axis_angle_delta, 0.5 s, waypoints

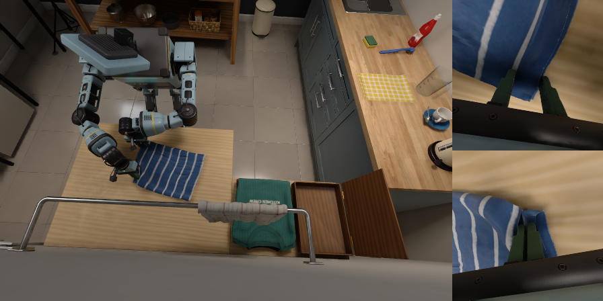R 685 -20 23, 22 25 -94, -2 -97 -26, 2. L 486 -14 15, 1 8 -100, -9 -99 -8, 38. Base. Camera 1039 413 1131, -41 5 -91, 3 100 4

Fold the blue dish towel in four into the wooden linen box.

right position: 0.0 0.0 0.0; gripper: 0.0
left position: -0.1 0.0 -0.2; rotation: 0.82 0.53 -0.18 0.3; gripper: 3.8
base: -3.7 0.4 0.0
